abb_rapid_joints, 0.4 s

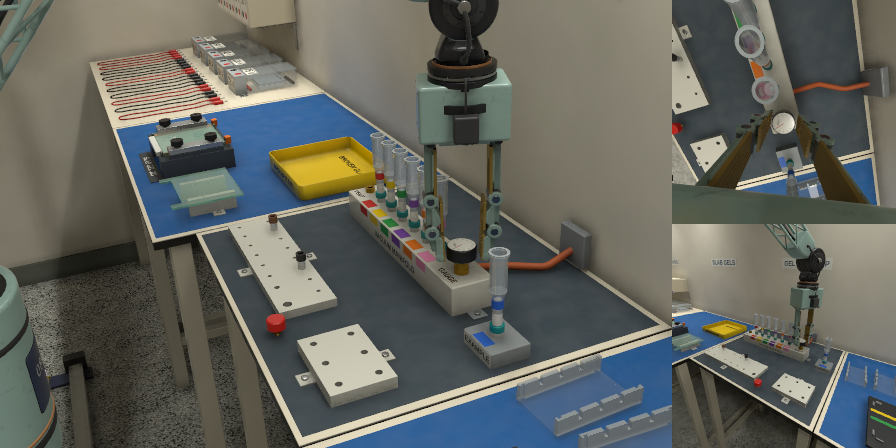R joints 26 37 89 0 53 88, 780 -367 101, 0 0 -100, 91 -40 1, 51. Torso joints 21. Base. Camera 307 -1204 600, 29 85 -44, 93 -35 -7
MoveAbsJ [26.1,37.0,89.2,-0.1,53.4,87.8], vmax, fine, tool0;
g_MoveTo 50.9;
Set_torso [21.4];
Set_base [0.0,0.0,0.0];

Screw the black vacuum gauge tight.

MoveAbsJ [26.1,37.1,89.1,0.0,53.6,86.2], vmax, fine, tool0;
g_MoveTo 36.9;
Set_base [0.0,-0.1,0.0];
